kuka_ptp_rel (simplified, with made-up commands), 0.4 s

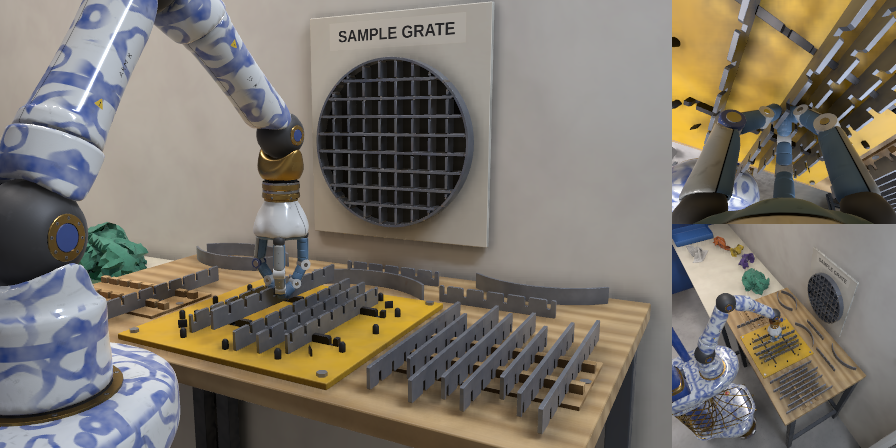R joints -8 28 -9 107 8 45 84, 503 14 55, 0 3 -100, 1 -100 -3, 0, tips 0 -11 145, 4 4 145, -6 4 144. Torso joints 518. Base. Camera -335 -613 354, 84 52 -18, 53 -85 -2

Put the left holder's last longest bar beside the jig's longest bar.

PTP_REL {A1 -0.77, A2 0.96, A3 -0.26, A4 0.41, A5 -0.92, A6 -1.60, A7 0.37}
GRIP(34.5)
